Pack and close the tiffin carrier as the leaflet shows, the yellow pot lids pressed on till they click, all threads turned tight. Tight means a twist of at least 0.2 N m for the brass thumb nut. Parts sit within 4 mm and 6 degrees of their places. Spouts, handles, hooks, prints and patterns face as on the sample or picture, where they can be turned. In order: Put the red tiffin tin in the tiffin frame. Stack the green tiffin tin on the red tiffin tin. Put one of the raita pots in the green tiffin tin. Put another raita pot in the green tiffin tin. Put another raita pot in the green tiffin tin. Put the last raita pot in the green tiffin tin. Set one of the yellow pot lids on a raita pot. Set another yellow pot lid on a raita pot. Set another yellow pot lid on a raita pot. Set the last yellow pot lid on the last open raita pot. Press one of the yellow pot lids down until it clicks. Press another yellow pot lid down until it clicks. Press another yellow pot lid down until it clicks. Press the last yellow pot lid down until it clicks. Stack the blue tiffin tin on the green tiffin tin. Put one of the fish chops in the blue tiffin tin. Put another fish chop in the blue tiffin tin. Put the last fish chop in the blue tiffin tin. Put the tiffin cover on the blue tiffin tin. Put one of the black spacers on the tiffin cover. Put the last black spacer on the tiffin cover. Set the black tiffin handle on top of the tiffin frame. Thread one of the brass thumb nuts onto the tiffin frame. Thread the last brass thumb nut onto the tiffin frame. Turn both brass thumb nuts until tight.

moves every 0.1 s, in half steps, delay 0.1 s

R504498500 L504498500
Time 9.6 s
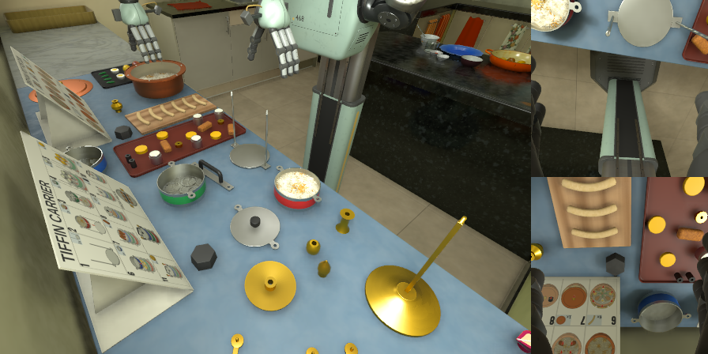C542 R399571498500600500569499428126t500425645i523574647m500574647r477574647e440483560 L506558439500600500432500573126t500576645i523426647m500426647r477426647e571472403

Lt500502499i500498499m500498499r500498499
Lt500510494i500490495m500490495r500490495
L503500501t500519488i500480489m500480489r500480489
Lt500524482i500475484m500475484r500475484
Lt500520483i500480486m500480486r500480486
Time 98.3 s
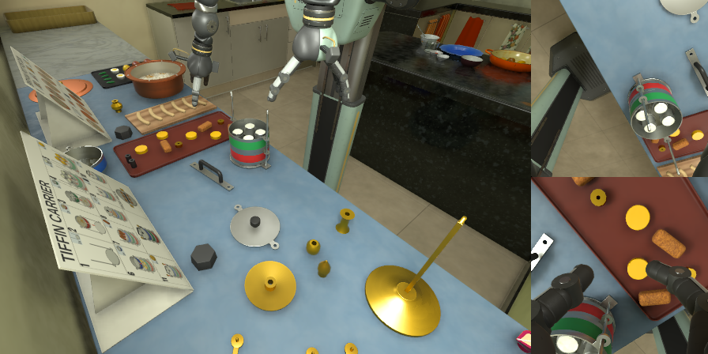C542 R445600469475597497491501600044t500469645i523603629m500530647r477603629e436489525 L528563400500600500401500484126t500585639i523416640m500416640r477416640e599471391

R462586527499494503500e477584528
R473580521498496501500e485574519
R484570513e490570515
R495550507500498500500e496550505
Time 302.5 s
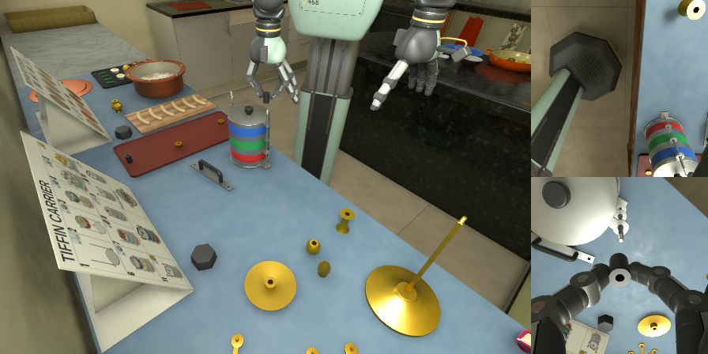C542 R505576430500600500598500481011t500485644i523578645m500514646r477584643e452476474 L581563399500600500417500444126t500585639i523416640m500416640r477416640e650470421

hold
hold
R503510510502500499500
R506520515501500497500
R506524515
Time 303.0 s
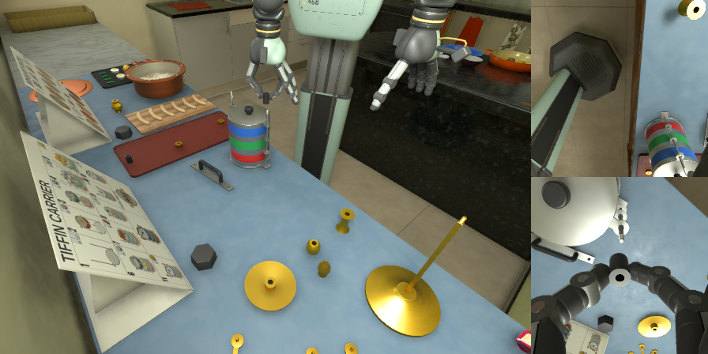C542 R505577430500600500598500481011t500485644i523578645m500514646r477584643e452477474 L581563399500600500417500444126t500585639i523416640m500416640r477416640e650470421

R504520512501500497500
R502516508
R499512503
R499510503
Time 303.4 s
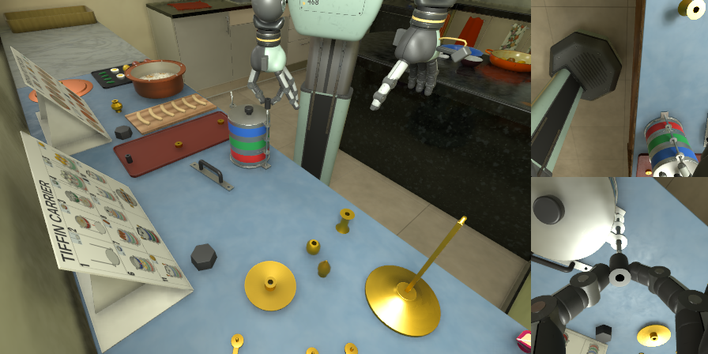C542 R506582432502600501598499481011t500485644i523578645m500514646r477584643e451480473 L581563399500600500417500444126t500585639i523416640m500416640r477416640e650470421

R501508502
R499506503
R499506503
hold
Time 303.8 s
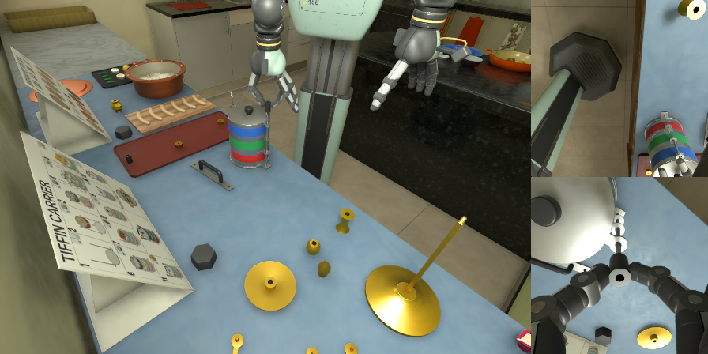C542 R506584432502600501598499481011t500485644i523578645m500514646r477584643e451481472 L581563399500600500417500444126t500585639i523416640m500416640r477416640e650470421

hold
hold
R499512503
R499526503e502510492
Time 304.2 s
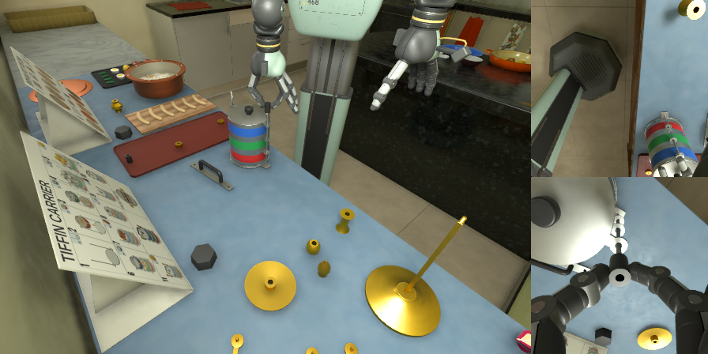C542 R506584432502600501598499481011t500485644i523578645m500514646r477584643e451482472 L581563399500600500417500444126t500586639i523416640m500416640r477416640e650470421

R499534503
R499532503
R500526504
R499518503
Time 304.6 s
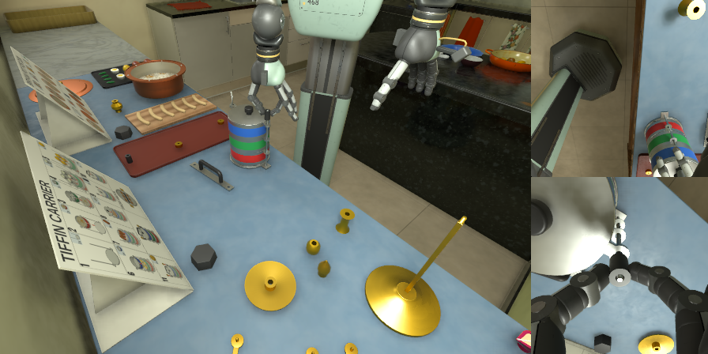C542 R506591432502600501598499481011t500485644i523578645m500514646r477584643e452485470 L581563399500600500417500444126t500586639i523416640m500416640r477416640e650470421

hold
hold
hold
hold
Rt500508497m500485493r500503498
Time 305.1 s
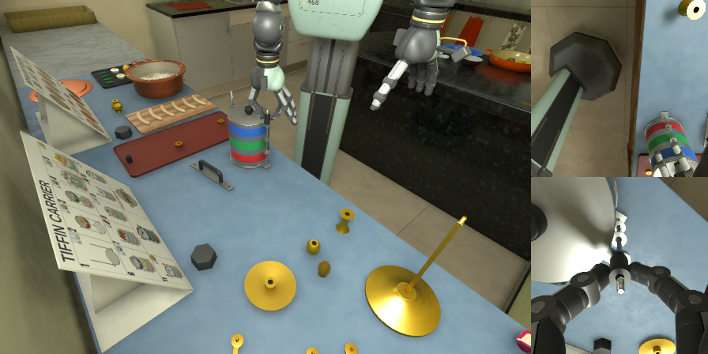C542 R506594432502600501598499481011t500485644i523578645m500514646r477584643e451487469 L581563399500600500417500444126t500586639i523416640m500416640r477416640e650470421

Rt500503499m500495498r500501499
Rt500499500m500501500r500501500
hold
Rt500499500r500502499
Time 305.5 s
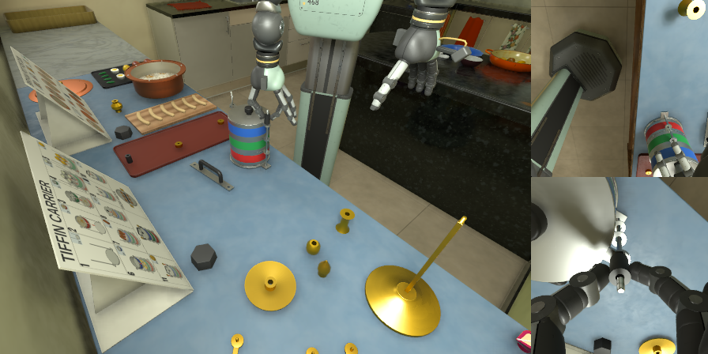C542 R506594432502600501598499481013t500484644i523578645m500515647r477582644e451487469 L581563399500600500417500444126t500585639i523416640m500416640r477416640e650470421

Rt500499500m500500499
Rt500497500i500505498m500503500r500504498
Rt500493500i500511495m500507500r500508495
Rt500493500i500514492r500507496
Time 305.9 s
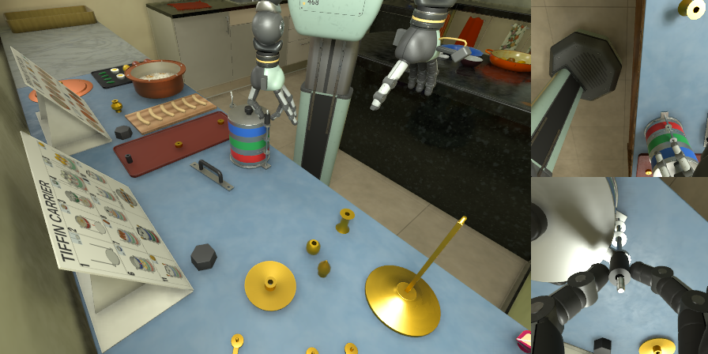C542 R506593432502600501598499481016t500482645i523578645m500516646r477585642e451487469 L581563399500600500417500444126t500586639i523416640m500416640r477416640e650470421

Rt500496500i500514492m500504500r500511492
Ri500513491r500507495
Ri500511492r500508494
Rr500507494
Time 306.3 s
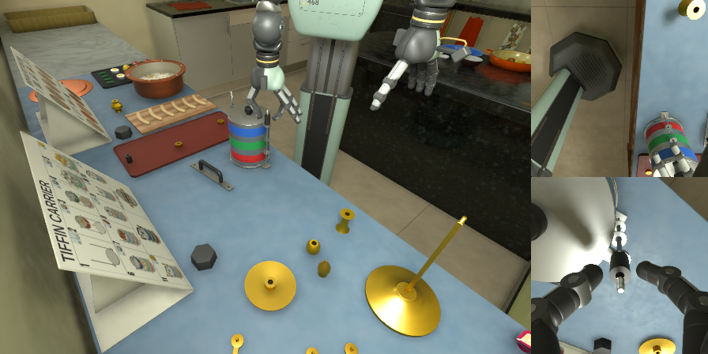C542 R506593432502600501598499481028t500477645i523596635m500522647r477595636e451487469 L581563399500600500417500444126t500585639i523416640m500416640r477416640e650470421

R500492504
R500484504i500503497
R501470502r500504496
R501456502
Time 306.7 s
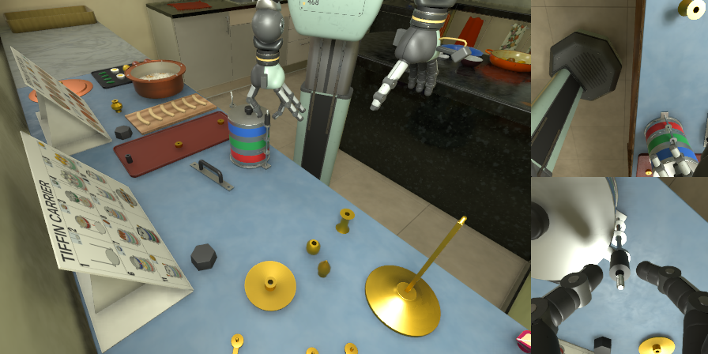C542 R506591432502600501598498481028t500477645i523601631m500522647r477599633e451485470 L581563399500600500417500444126t500585639i523416640m500416640r477416640e650470421

R499444503i500503497
R500442504i500503497
R499452503i500503497e503470514
R499470503
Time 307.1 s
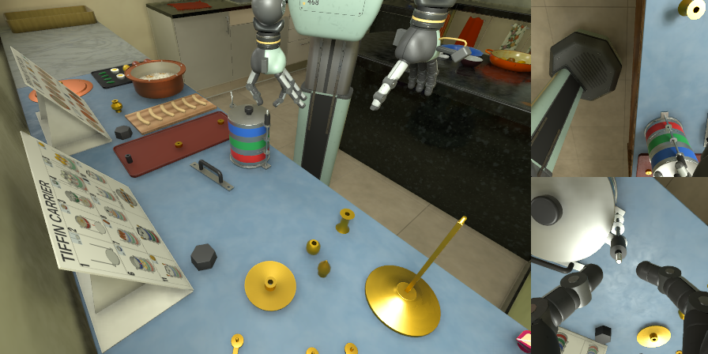C542 R506581432502600501598499481028t500477645i523599632m500522647r477599632e451480473 L581563399500600500417500444126t500585639i523416640m500416640r477416640e650470421

R499490503i500503498
R500506500
R498508501i500504496
R499502503i500502498
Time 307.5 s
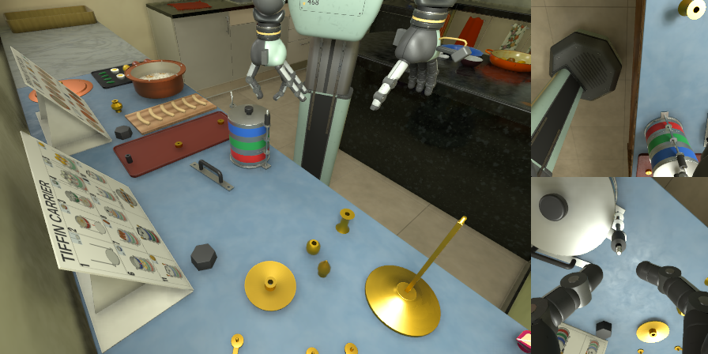C542 R506578432502600501598499481028t500477645i523601631m500522647r477599632e451478474 L581563399500600500417500444126t500586639i523416640m500416640r477416640e650470421

hold
hold
hold
B499500500
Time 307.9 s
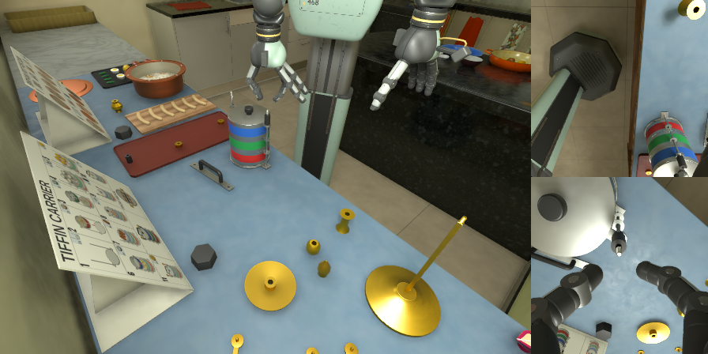C542 R506579432502600501598499481028t500477645i523602629m500522647r477599632e451478474 L581563399500600500417500444126t500585639i523416640m500416640r477416640e650470421

B493495500
B481487499
B468479499
B459474499
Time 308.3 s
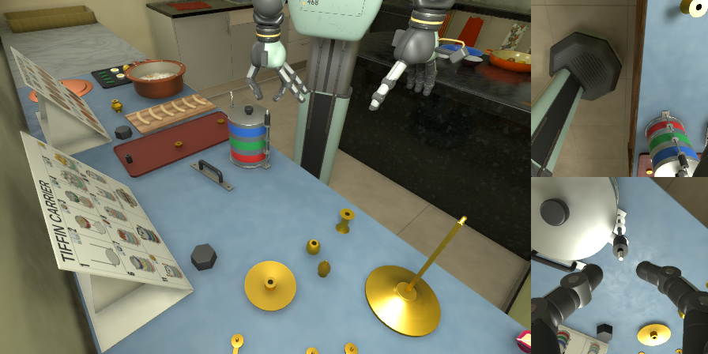C542 R506579434501600502598499481028t500477645i523602629m500522647r477599632e450478479 L581564402500600501417500444126t500586639i523416640m500416640r477416640e649470425

B455471499
R499498507 B455471498
B463476499
B474483499
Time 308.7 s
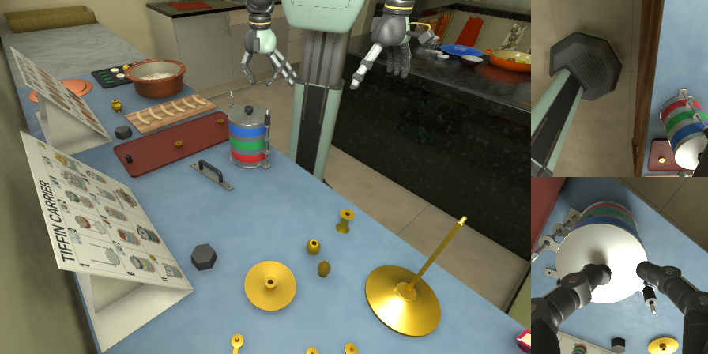C542 R500578460502600500598498480028t500477645i523602629m500522647r477599632e446478502 L575562427500600499417499445126t500586639i523416640m500416640r477416640e644470447

B488492500
hold
hold
hold
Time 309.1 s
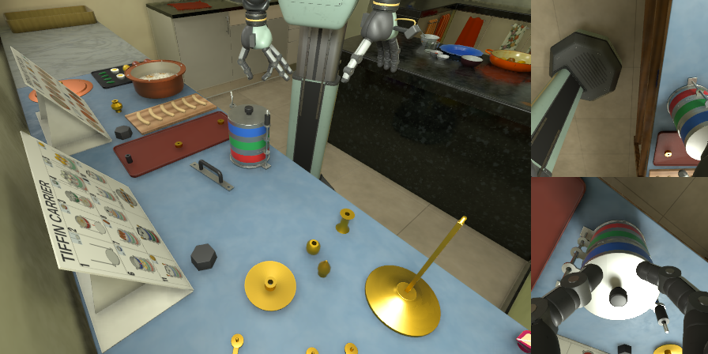C542 R498579467502600500598498480028t500477645i523602629m500522647r477599632e444478509 L573563435500600500417500445126t500585639i523416640m500416640r477416640e642470455

hold
hold
hold
hold
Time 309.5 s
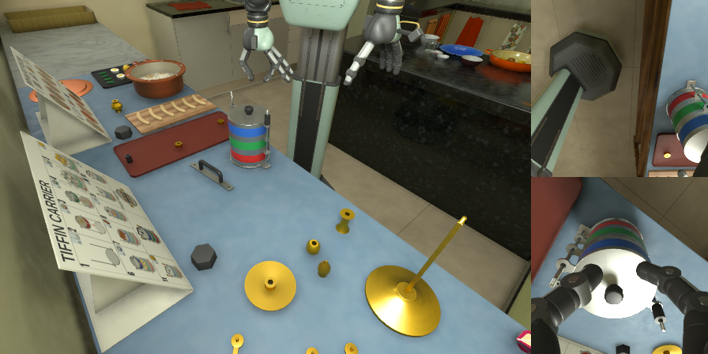C542 R499579466501600501598499480028t500477645i523602629m500522647r477599632e444478509 L574563433500600500417500445126t500586639i523416640m500416640r477416640e643470455

hold
hold
R486498496
R466498495
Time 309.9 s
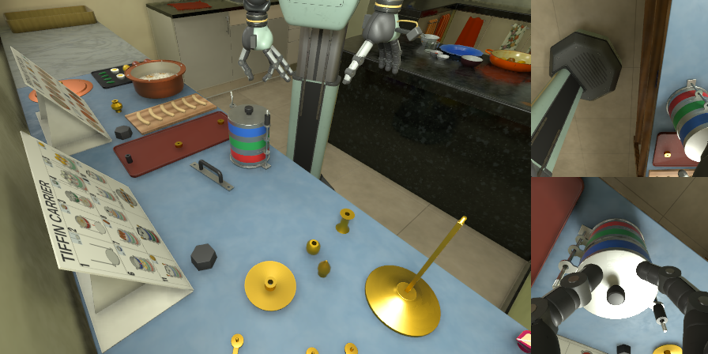C542 R499579466502600501598499480028t500477645i523602629m500522647r477599632e444478509 L574563433500600500417500445126t500585639i523416640m500416640r477416640e642470455

R437498488498504501500
R414500480496508502500
R398502475496512505500
R395504472494514506500e475502529
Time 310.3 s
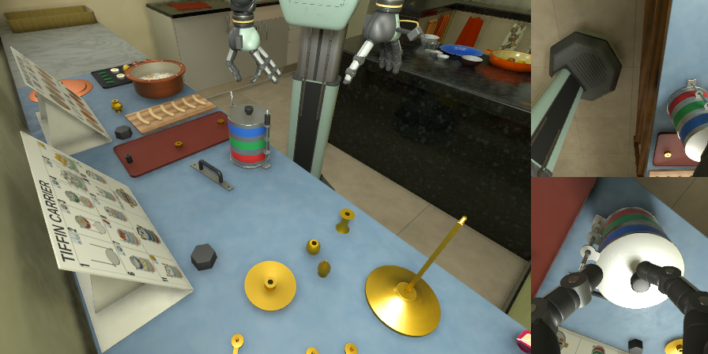C542 R487579463501600500597499477028t500477645i523602629m500522647r477599632e439479514 L574563434500600500417500445126t500585639i523416640m500416640r477416640e642470455

R394506470494514506500
R397506473494514506500
R396510474494514506500
R396512474494514506500
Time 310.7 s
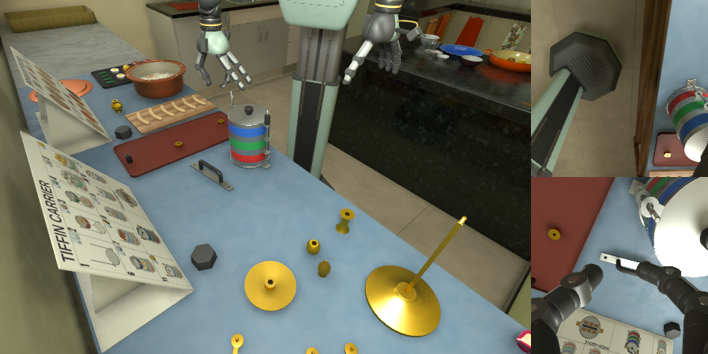C542 R463580456498600496594501467028t500477645i523602629m500522647r477599632e433481520 L574563434500600500417500445126t500585639i523416640m500416640r477416640e642470455

R396516474492514506500
R396518471492514506500e484534504
R397522473494514506500
R399526472494514506500
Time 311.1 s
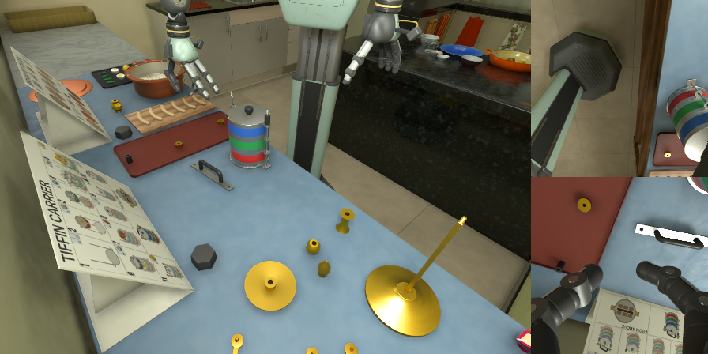C542 R440584449493599492590502457028t500477645i523602629m500522647r477599632e429486523 L574563434500600500417500445126t500586639i523416640m500416640r477416640e642470455

R402530473491514505500e493540490
R405534474491514505500e492552489
R404542476491516505500e499550480
R408548476491514505500
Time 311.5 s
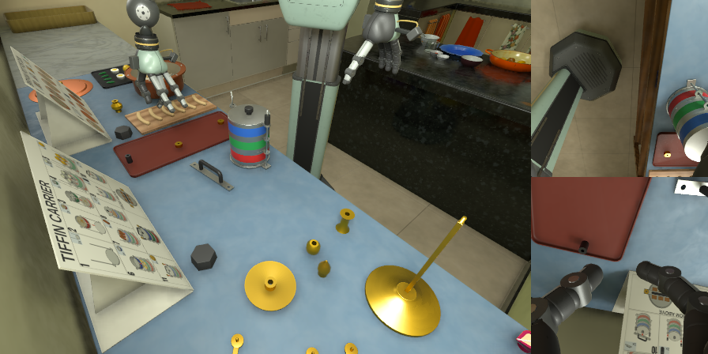C542 R418591442490599488585502447028t500477645i523602629m500522647r477599632e427495522 L574563434500600500417500445126t500586639i523416640m500416640r477416640e642470455

R415556477491514505500
R422566478491514505500e513568468
R436578482493512504500e519578463
R450584488493512504500e524578465
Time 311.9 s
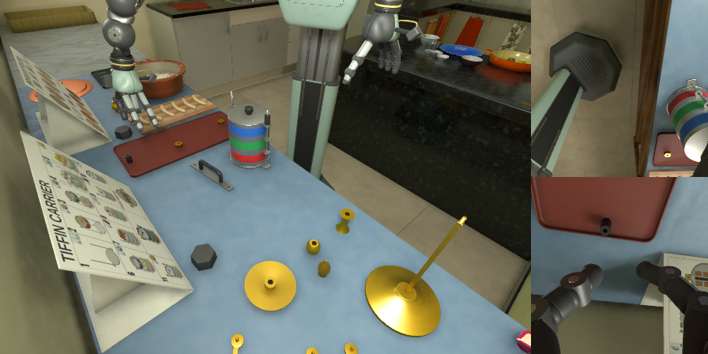C542 R398603437486598484579501438028t500477645i523602629m500522647r477599632e428507517 L573563434500600500417500445126t500585639i523416640m500416640r477416640e642470455

R470576491493508504500
R486564496
R497546499498502501500
R503524501
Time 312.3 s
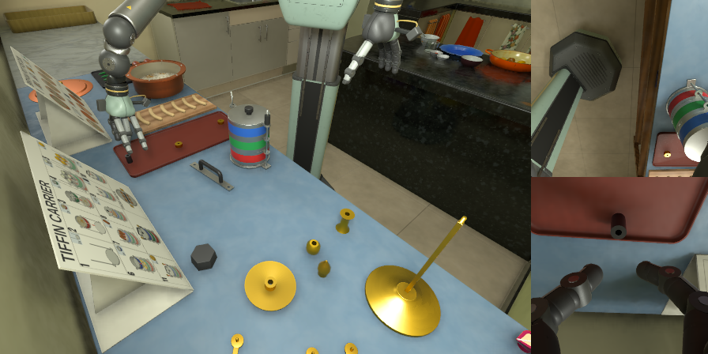C542 R390621435483597481575500433028t500477645i523602629m500522647r477599632e433521511 L573563434500600500417500445126t500586639i523416640m500416640r477416640e642470455

R504510503
hold
hold
hold
hold
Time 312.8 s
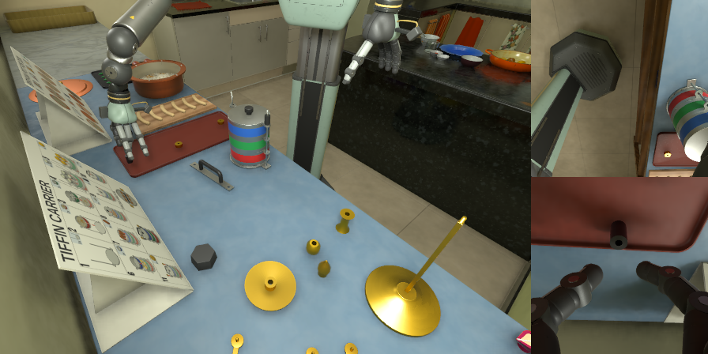C542 R390624434483597481574500433028t500477645i523602629m500522647r477599632e434524510 L573563434500600500417500445126t500585639i523416640m500416640r477416640e642470455

hold
R506496503
hold
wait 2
R503510505t500498500m500502500
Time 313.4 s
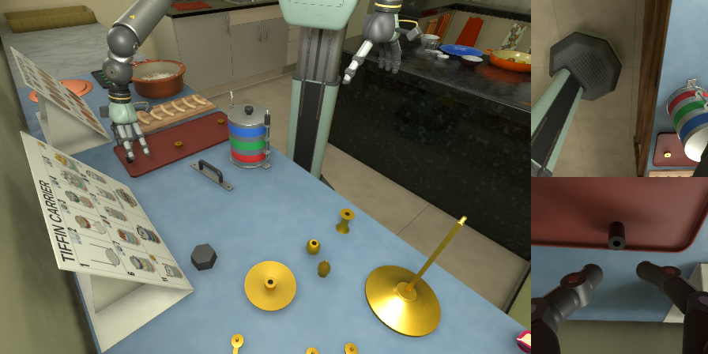C542 R390624434483597481574500433028t500477645i523602629m500522647r477599632e434523510 L574563434500600500417500445126t500586639i523416640m500416640r477416640e642470455

R504524507
R504538507m500501500
R504544507498500501500
R503536505
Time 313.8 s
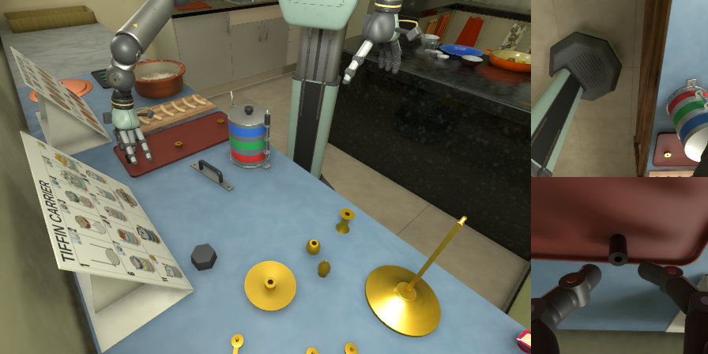C542 R391631435483597481574500433031t500475645i523602629m500523647r477599632e435527509 L573563434500600500417500445126t500585639i523416640m500416640r477416640e642470455

R500522504
R502508504
hold
hold
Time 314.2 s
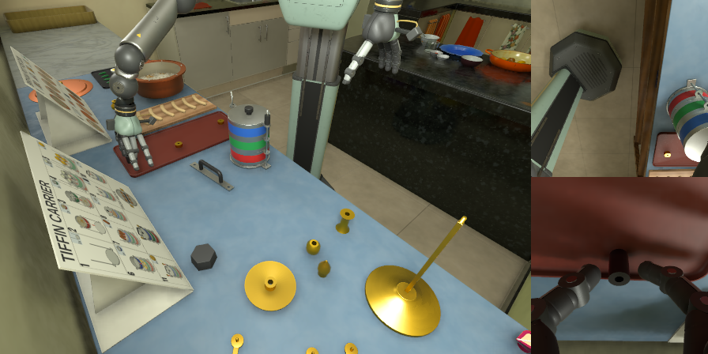C542 R390635435483597480574500433031t500475645i523602629m500523647r477599632e437532508 L573563434500600500417500445126t500586639i523416640m500416640r477416640e642470455

hold
hold
hold
R503498505
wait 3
Rt500503500m500497500
R502498504t500505500m500495500
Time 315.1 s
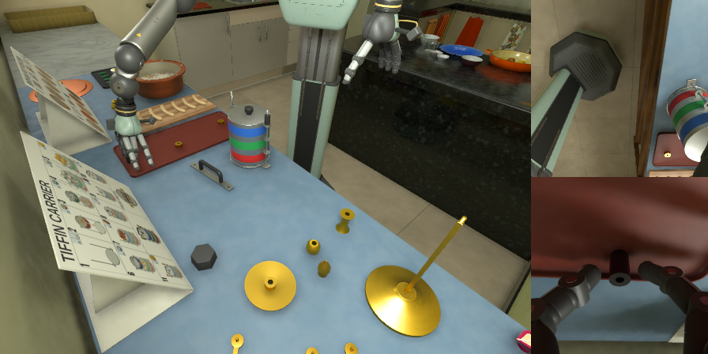C542 R390635435483597480574500433031t500475645i523602629m500523647r477599632e437532509 L573563434500600500417500445126t500586639i523416640m500416640r477416640e642470455

hold
Rt500504500m500495500
Rt500504500m500495500
Rt500504500m500495500
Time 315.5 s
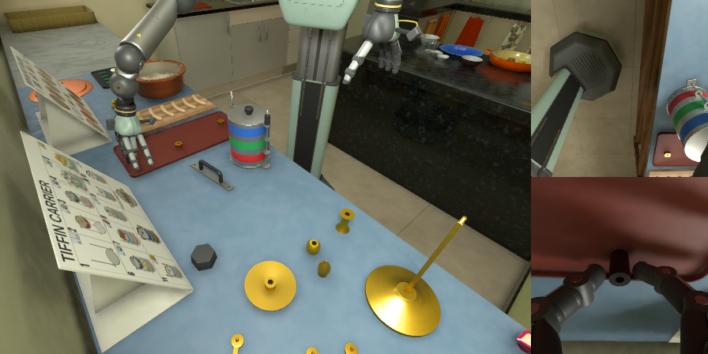C542 R390635435483597480574500433021t500479645i523602629m500518647r477599632e437532509 L573563434500600500417500445126t500586639i523416640m500416640r477416640e642470455

Rt500504500m500495500
Rt500504500m500495500
Rt500501500m500499500
Rt500504498i500498502m500492496r500503498
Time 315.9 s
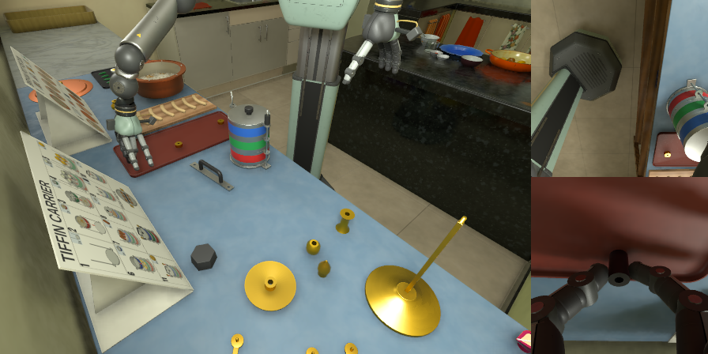C542 R390635435483597480574500433014t500483645i523602629m500514647r477599632e437532509 L574563434500600500417500445126t500586639i523416640m500416640r477416640e642470455

Rt500509496i500494505m500485493r500499500
Rt500512495m500481491r500496503
R502492504i500494505r500494505
R502486504i500494505r500494505
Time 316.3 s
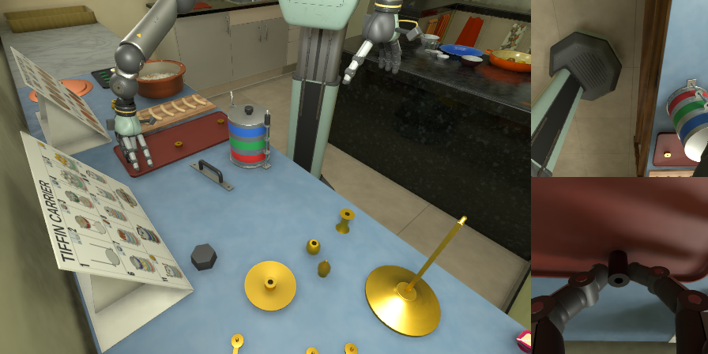C542 R390635435483597480574500433011t500484644i523598633m500513646r477597634e437532509 L573563434500600500417500445126t500585639i523416640m500416640r477416640e642470455

R503470505i500494505r500493505
R506454506500498500500i500493505r500494504
R514434506500496500500r500495503
R528418510500494500500r500494503e468436529
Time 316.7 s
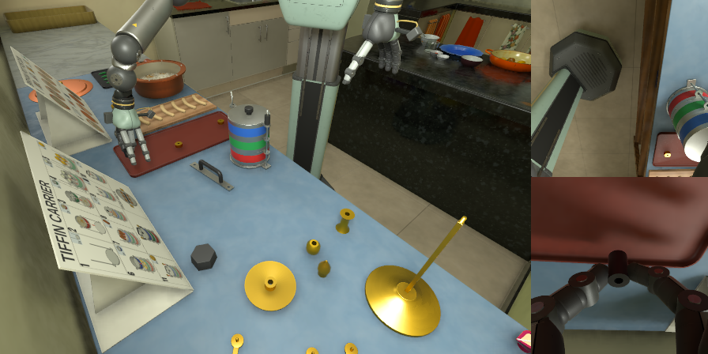C542 R391628435483597480575500434011t500484644i523591639m500513646r477590639e434527511 L573563434500600500417500445126t500586639i523416640m500416640r477416640e642470455

R542408514500490500500i500497502r500494503e467426536
R552410517502486499500i500496502r500494503e473430535
R560414520502486499500r500494503
R566420522502486499500r500494503
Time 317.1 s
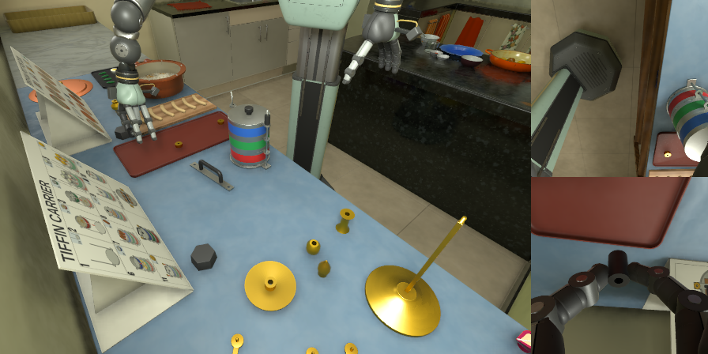C542 R402607439484596479581500441011t500484644i523585642m500513646r477583643e424508523 L574563434500600500417500445126t500585639i523416640m500416640r477416640e642470455

R570424522499484498500i500497502
R574428520499484498500i500496502
R576432523502486499500
R580432523502486499500i500499500
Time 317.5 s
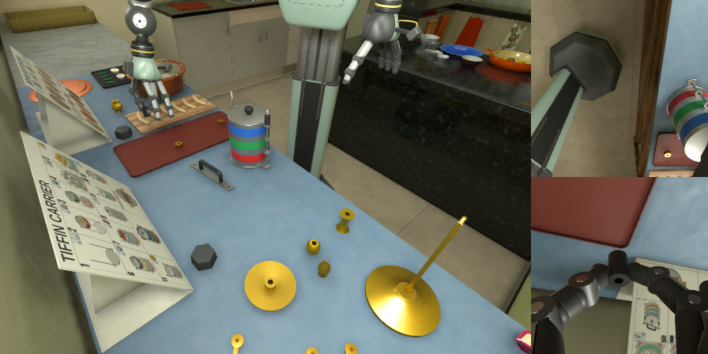C542 R416593443487596477587500450011t500484644i523582643m500513646r477579645e421501529 L573563434500600500417500445126t500585639i523416640m500416640r477416640e642470455

R580436523502484499500i500498500r500499500
R585438523500484500500e505464509
R586444525500486500500i500496501e506466506
R587446526501486497500e508468502
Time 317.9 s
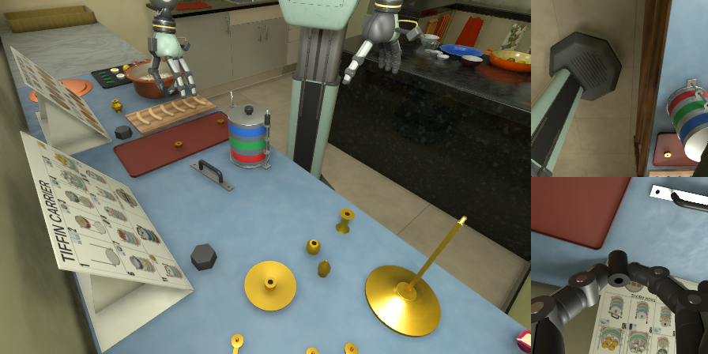C542 R433579448489596475592501460011t500484644i523580644m500513646r477577645e421493534 L573563434500600500417500445126t500586639i523416640m500416640r477416640e642470455

R589450527501484497500
R592456528502484499500
R594462527502484499500e520460487
R596472528502484499500e525456482
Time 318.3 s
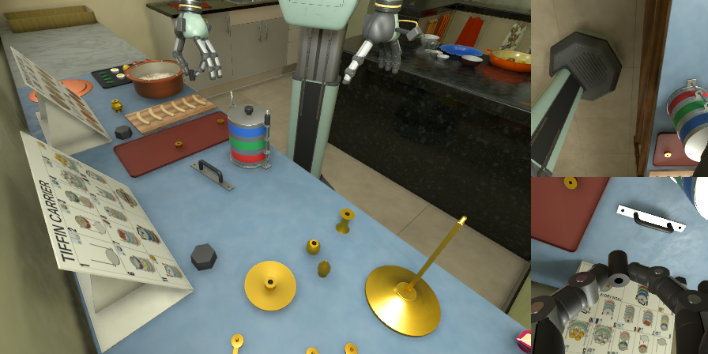C542 R453569454492596475596500471011t500484644i523577645m500513646r477577645e423487535 L573563434500600500417500445126t500585639i523416640m500416640r477416640e642470455

R591486526500486500500e521472480
R579506526499490498500e517494473
R559524521501492497500e513504473
R539538513
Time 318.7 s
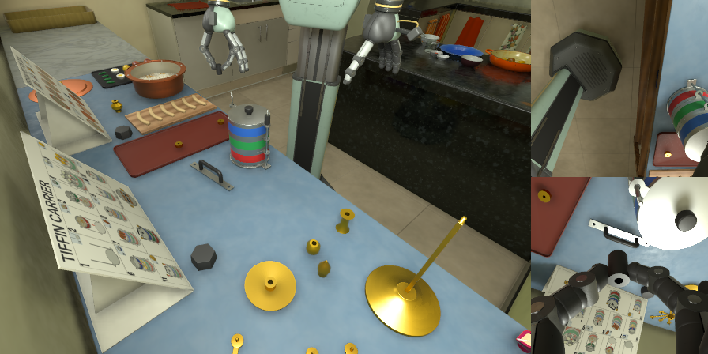C542 R473569459495596474598500481011t500484644i523577645m500513646r477577645e428481530 L574563434500600500417500445126t500586639i523416640m500416640r477416640e642470455

R520538508500498500500
R507528505
R502516504
R502506504
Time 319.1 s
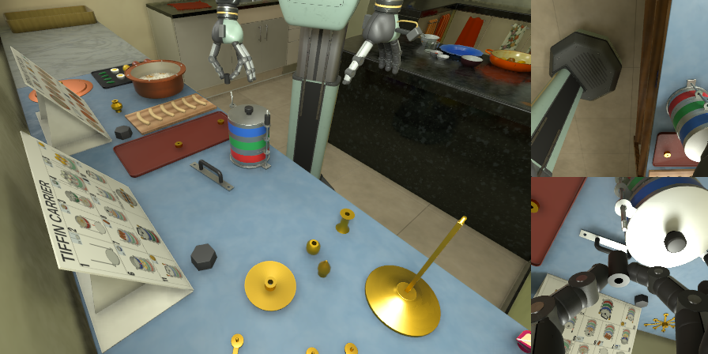C542 R475575460495597474598500482011t500484644i523577645m500513646r477577645e428483527 L574563434500600500417500445126t500586639i523416640m500416640r477416640e642470455

hold
hold
hold
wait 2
R498500501
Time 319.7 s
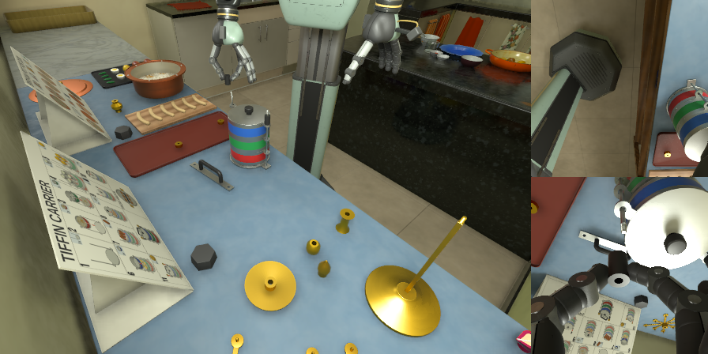C542 R476576460495597474598500482011t500484644i523577645m500513646r477577645e428484526 L574563434500600500417500445126t500586639i523416640m500416640r477416640e642470455

hold
R500498500
hold
hold
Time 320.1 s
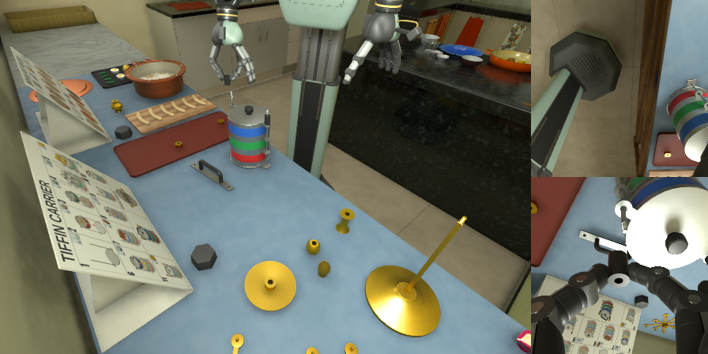C542 R475576460495597474598500482011t500484644i523577645m500513646r477577645e428484526 L574563434500600500417500445126t500585639i523416640m500416640r477416640e642470455

R507510510
R512522514
R511526512
R510522510
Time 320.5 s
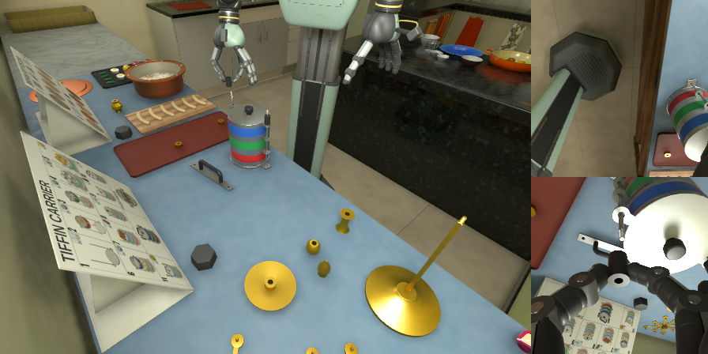C542 R476579461495597474598500482011t500484644i523577645m500513646r477577645e428485525 L574563434500600500417500445126t500585639i523416640m500416640r477416640e642470455

R506518508
R502512504
R499508503
R499508503
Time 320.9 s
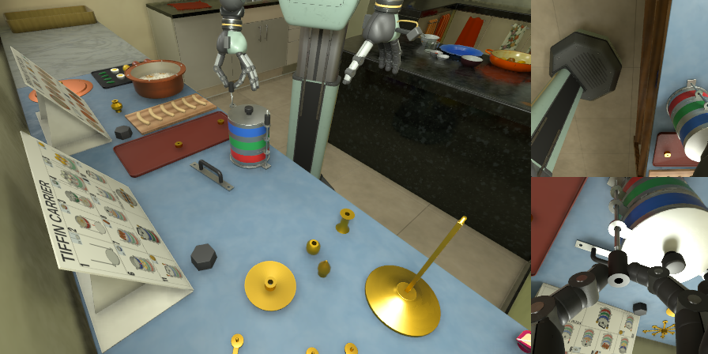C542 R478583462495597474598500482011t500484644i523577645m500513646r477577645e428487524 L574563434500600500417500445126t500586639i523416640m500416640r477416640e642470455

R499508503
R501506502
hold
hold
